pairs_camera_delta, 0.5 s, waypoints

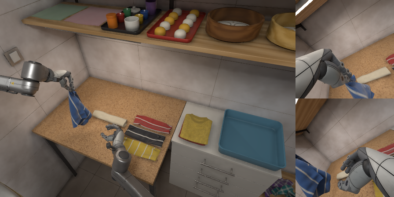R -231 179 993, -81 -12 58, 52 -62 59, 29, tips 15 28 134, 26 73 136, 7 73 135, -11 43 71. L -412 -52 969, 12 68 72, -24 73 -64, 0, tips 17 -44 134, 28 -52 135, 7 -59 133, -11 -47 60. Base. Camera 1806, -5 -72 -69

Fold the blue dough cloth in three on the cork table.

R: position x=+0 y=+0 z=+0 grip=+1 thumb thumb_x=+0 thumb_y=-1 thumb_z=+0 index index_x=+0 index_y=+0 index_z=+0 middle middle_x=+0 middle_y=+0 middle_z=+0 ring ring_x=+0 ring_y=+0 ring_z=+0 | L: position x=+10 y=+2 z=-3 rotation rx=+1.3 ry=+11.0 rz=+9.7 thumb thumb_x=+2 thumb_y=-18 thumb_z=-6 index index_x=-5 index_y=+9 index_z=-4 middle middle_x=+0 middle_y=+2 middle_z=-1 ring ring_x=+0 ring_y=+0 ring_z=+0 | base forward=+0 left=+0 turn_left=+0.0
